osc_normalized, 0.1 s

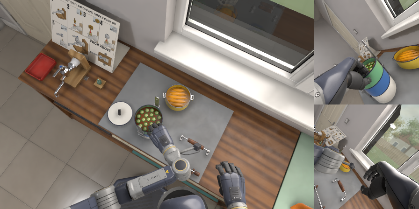R 160 -392 310, 45 -6 -89, 88 -10 46, 22, tips 15 29 124, 21 66 125, 4 67 125, -12 67 122, -27 69 109. L 388 -212 159, 45 16 -88, -83 -30 -47, 1, tips 16 -41 124, 21 -58 126, 4 -56 126, -12 -60 121, -27 -53 110. Base. Camera 155 -157 1175, 33 -7 -94, -17 -99 1

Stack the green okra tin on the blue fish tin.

[0.000, 0.000, 0.000, 0.000, 0.000, 0.000, 0.87, -0.002, -0.011, 0.005, 0.000, 0.000, 0.000, 0.000, 0.000, 0.000, 0.000, 0.000, 0.000, 0.000, 0.000, 0.000, 0.000, 0.000, -0.003, -0.004, -0.003, 0.000, 0.87, 0.000, 0.012, 0.001, 0.002, -0.010, 0.002, 0.000, -0.011, 0.001, 0.000, -0.010, 0.000, 0.000, -0.010, 0.000, 0.000, 0.000, 0.000]
